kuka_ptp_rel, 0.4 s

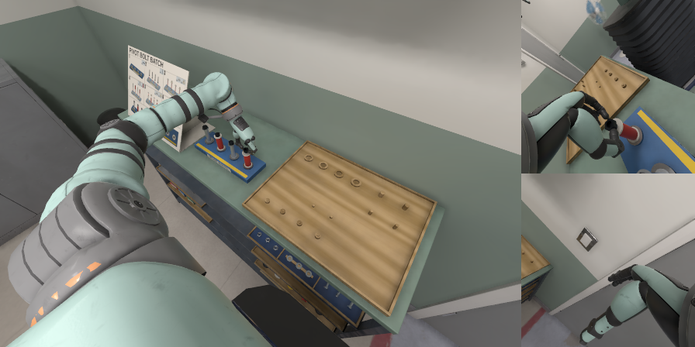R joints 104 99 -51 106 140 -117 75, 406 -351 507, 0 0 -100, 100 0 0, 81, tips 13 -10 103, 18 89 104, 3 90 105. L joints 29 70 -22 76 144 -106 -57, 428 426 95, 0 0 -100, 3 100 0, 13, tips 15 -21 91, 15 -56 91, 6 -37 55. Torso joints 280. Base. Head 40 47. Camera 98 52 583, 45 44 -77, 64 -76 -6

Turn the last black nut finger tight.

R: PTP_REL {A1 -0.05, A2 0.04, A3 0.00, A4 -0.02, A5 -0.02, A6 0.06, A7 -0.09}
L: PTP_REL {A1 -17.45, A2 7.64, A3 8.37, A4 17.29, A5 -20.03, A6 38.08, A7 24.80}
L: GRIP(13.3)
L: SET_middle({middle_x -1.0, middle_y 0.2, middle_z 3.4})
